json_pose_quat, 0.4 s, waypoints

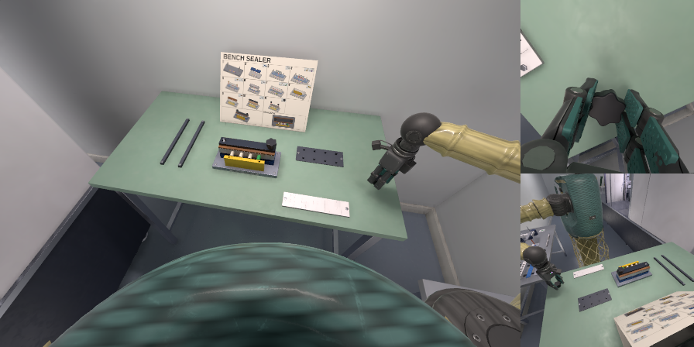R 524 -451 83, 1 0 -100, 51 -86 0, 36. Base. Head -3 54. Camera 123 -5 698, 59 -3 -81, -5 -100 0
{"arm": {"position": [0.524, -0.451, 0.083], "rotation": [0.001, 0.965, 0.262, 0.002], "gripper": 0.036}, "base": [0.000, 0.000, 0.000], "head": [-0.055, 0.940]}

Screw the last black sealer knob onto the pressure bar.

{"arm": {"position": [0.559, -0.360, 0.111], "rotation": [-0.001, 0.867, 0.498, -0.001], "gripper": 0.030}}
